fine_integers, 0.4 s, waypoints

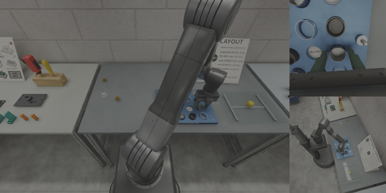R 383 -336 39, 0 0 -100, 0 -100 0, 52. Base. Head 0 49. Camera -90 -2 670, 66 0 -75, 0 -100 0
38332,-33643,3926,-31379,-1,-23,5205,0,0,0,-7,8510

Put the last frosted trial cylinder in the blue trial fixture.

39423,-28322,9179,-31388,-5,-40,5205,3,-11,-5,-33,8501
